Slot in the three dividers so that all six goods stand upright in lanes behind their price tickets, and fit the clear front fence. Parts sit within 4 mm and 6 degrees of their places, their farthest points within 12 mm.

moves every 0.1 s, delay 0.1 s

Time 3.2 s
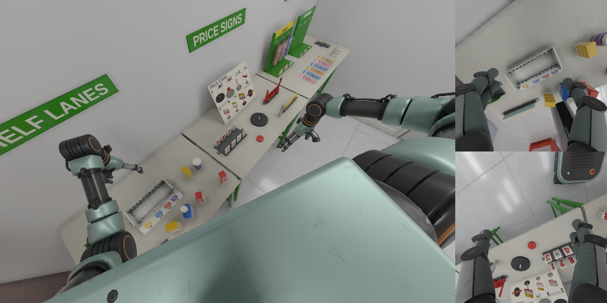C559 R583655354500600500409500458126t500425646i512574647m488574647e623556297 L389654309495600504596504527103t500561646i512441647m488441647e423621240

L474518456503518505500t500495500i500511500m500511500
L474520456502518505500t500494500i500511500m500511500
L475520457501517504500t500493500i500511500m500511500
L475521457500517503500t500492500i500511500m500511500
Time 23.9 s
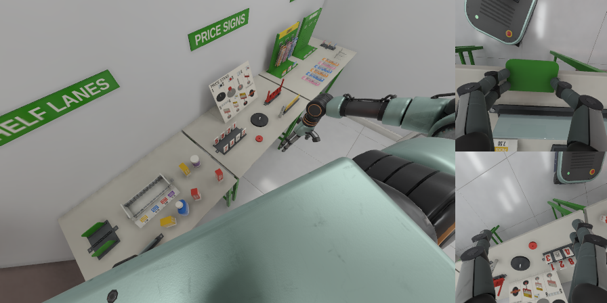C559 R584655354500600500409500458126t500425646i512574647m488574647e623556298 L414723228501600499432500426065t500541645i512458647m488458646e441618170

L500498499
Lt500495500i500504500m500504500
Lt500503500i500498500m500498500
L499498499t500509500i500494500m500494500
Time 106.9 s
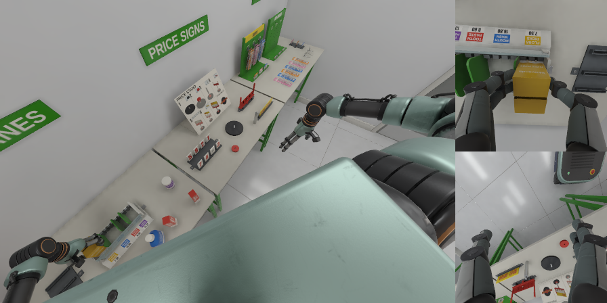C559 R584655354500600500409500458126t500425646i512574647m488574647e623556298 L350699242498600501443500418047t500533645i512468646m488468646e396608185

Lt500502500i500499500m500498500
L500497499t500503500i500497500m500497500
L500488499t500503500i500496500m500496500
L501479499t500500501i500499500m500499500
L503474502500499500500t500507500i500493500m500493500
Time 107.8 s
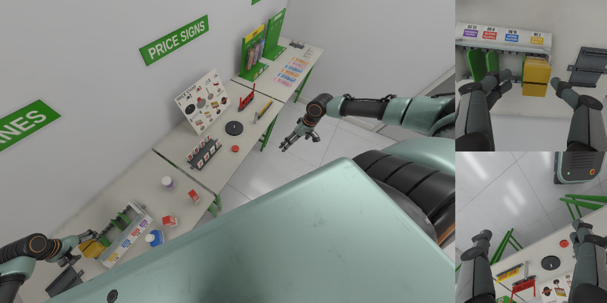C559 R584655354500600500409500458126t500425646i512574647m488574647e623556299 L353688246498600501449499414065t500542645i512460647m488460647e393602181

L528495537500481499500
L529497537500480500500
L529499536500480500500
L529500537501481500500
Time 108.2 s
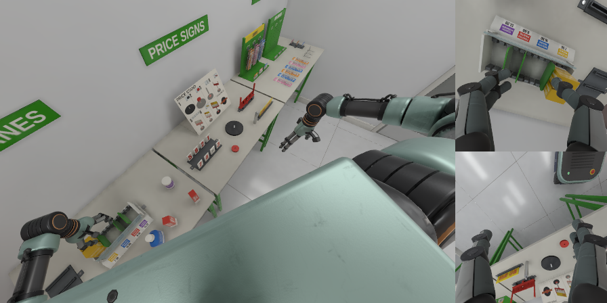C559 R584655354500600500409500458126t500425646i512574647m488574647e623556298 L366685263498600500478500402066t500542645i512459647m488459646e403616194

L528501537501481500500
L529502538500480499500
L529503538500480499500
L528503537500481500500
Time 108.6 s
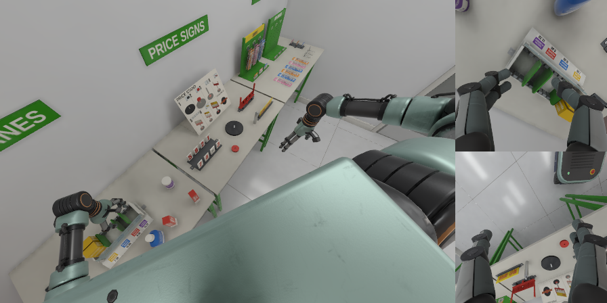C559 R584655354500600500409500458126t500425646i512574647m488574647e623556298 L378686279499600500506500400066t500542645i512459647m488459646e415624210

L529504538500481500500
L529504537500481500500
L529505537501480500500
L528506536501481500500
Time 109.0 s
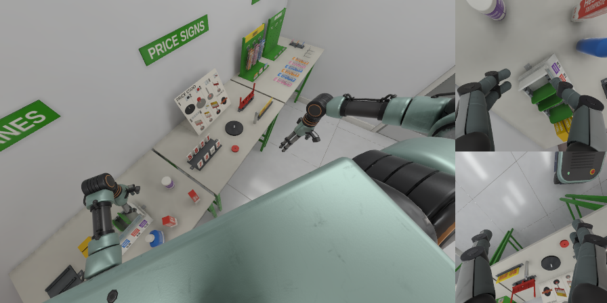C559 R584655354500600500409500458126t500425646i512574647m488574647e623556298 L391688296499600500534500406066t500542645i512459647m488459646e427626226

L528507536500481500500
L528509537500481500500
L527510536500481500500
L526513534501481499500
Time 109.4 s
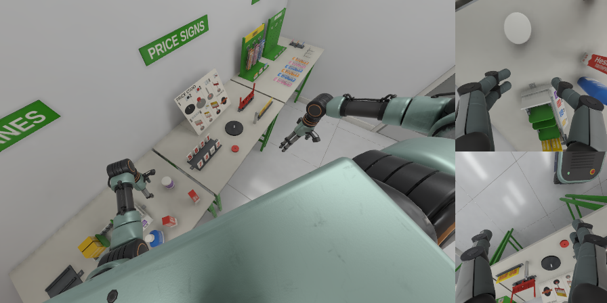C559 R584655354500600500409500458126t500425646i512574647m488574647e623556298 L401691310500600499556500417066t500542645i512459647m488459646e433624237

L523515530501483500500
L517516522501487500500
L510514512501493500500
L504509504
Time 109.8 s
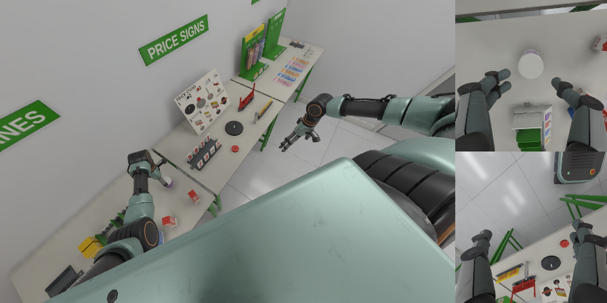C559 R583655354500600500409500458126t500425646i512574647m488574647e623555298 L411697322500600499574500433066t500542645i512459647m488459646e437619250

L501503500500499500500
hold
hold
hold
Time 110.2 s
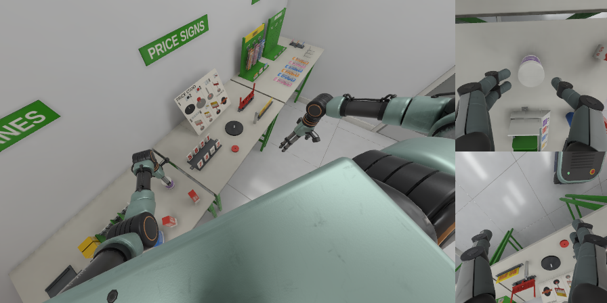C559 R584655354500600500409500458126t500425646i512574647m488574647e623555298 L412700324500600499576500435066t500542645i512459647m488459646e437617252

hold
L499499498
L498499498
hold
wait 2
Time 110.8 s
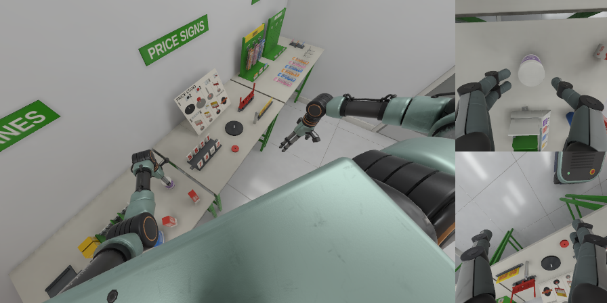C559 R584655354500600500409500458126t500425646i512574647m488574647e623555298 L412700324500600499576500435066t500542645i512459647m488459646e437617252

L500507499501500500500
L501515499t500496500i500504500m500504500
L500518498t500495500i500505500m500505500
L500516499t500495500i500505500m500505500
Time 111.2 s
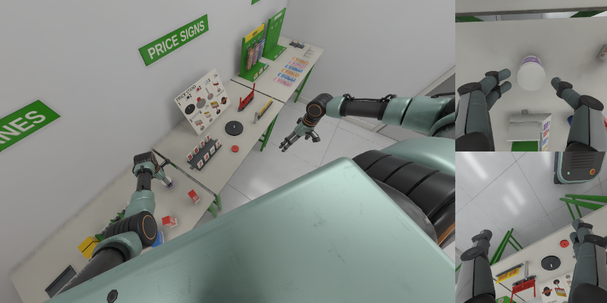C559 R583655354500600500409500458126t500425646i512574647m488574647e623555298 L412705324500600500576500435061t500540645i512461647m488461646e435616254

L500509499t500495500i500505500m500505500
Lt500495500i500505500m500505500
Lt500495500i500505500m500505500
Lt500495500i500505500m500505500
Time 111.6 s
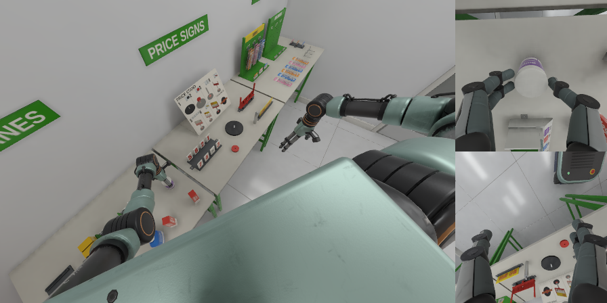C559 R584655354500600500409500458126t500425646i512574647m488574647e623555298 L412708324500600500576500435050t500534645i512467647m488467647e435615255

Lt500495500i500505500m500505500
L499498499t500499500i500505500m500505500
L499490498t500498500i500502500m500501500
L497481496t500493498i500504499m500504499
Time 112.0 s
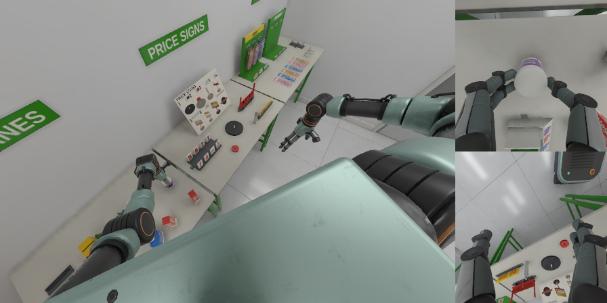C559 R584655354500600500409500458126t500425646i512574647m488574647e623555298 L412706324500600500576500435047t500534646i512469647m488470647e435616254

L492472489t500488497i500507498m500506498
L484464482500499500500t500487497i500508498m500508498
L477463474500498499500i500509498m500509498
L472468470500498499500
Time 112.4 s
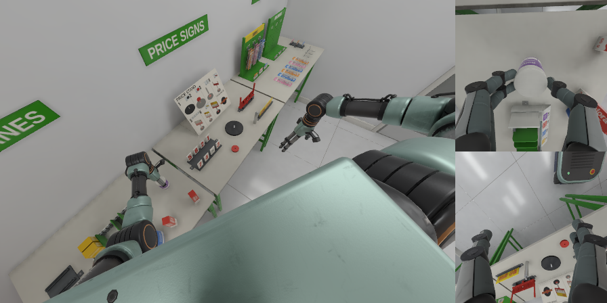C559 R583655354500600500409500458126t500425646i512574647m488574647e623555298 L408695319500600500577500436044t500531645i512469647m488470646e436620247

L469472467500498500500
L467474465500498500500
L468478464500497500500
L467481464
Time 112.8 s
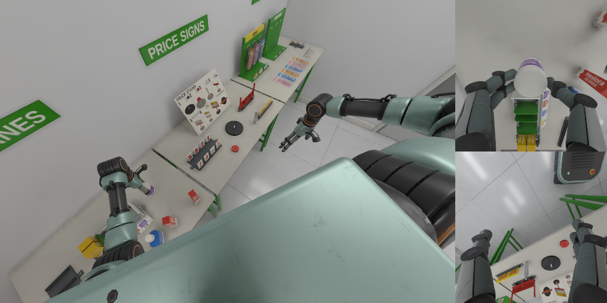C559 R584655354500600500409500458126t500425646i512574647m488574647e623555298 L393683304500600501579500439044t500531645i512470647m488470646e427625231

L466485462499498500500
L465490461499498500500
L467498464500498500500
L470504467
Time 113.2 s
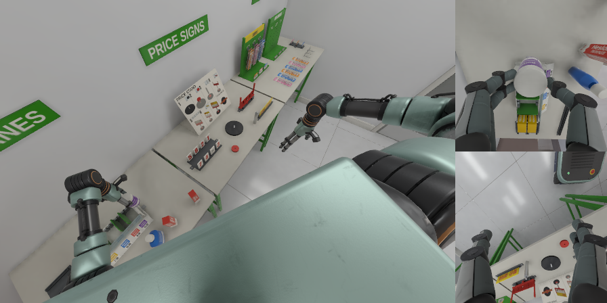C559 R584655354500600500409500458126t500425646i512574647m488574647e623556298 L379679289500600500581500441044t500531645i512470647m488470646e414623217

L477508474500499500500
L485509483
L493505492
hold
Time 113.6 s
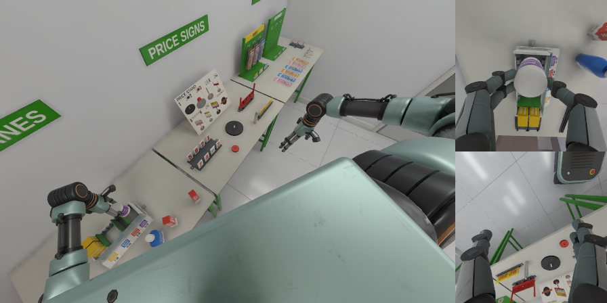C559 R584655354500600500409500458126t500425646i512574647m488574647e623556298 L372682281500600500581500442044t500531645i512470647m488470646e409621210

hold
hold
hold
hold
L501505498
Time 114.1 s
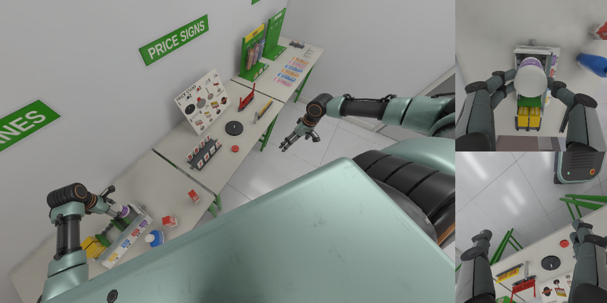C559 R584655354500600500409500458126t500425646i512574647m488574647e623556298 L372682281500600500581500442044t500531645i512470647m488470646e409621210

L502511498
L502513498
L501512499
L500516499
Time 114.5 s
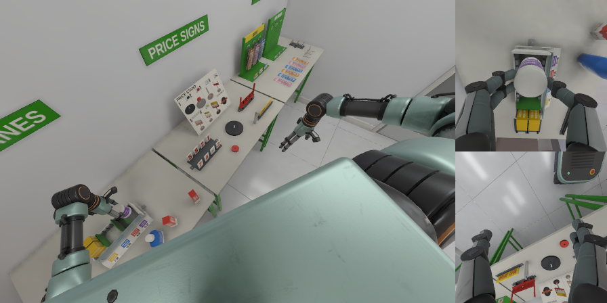C559 R584655354500600500409500458126t500425646i512574647m488574647e623556298 L373686281500600500581500442044t500531645i512470647m488470646e410622211

L500522499
L500525499
L500524499
L500519499
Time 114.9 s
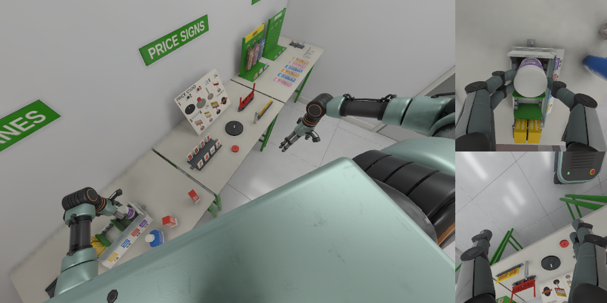C559 R584655354500600500409500458126t500425646i512574647m488574647e623556298 L373696281500600500581500442044t500531645i512469647m488470646e413623214

L500513499
L500506499
hold
hold
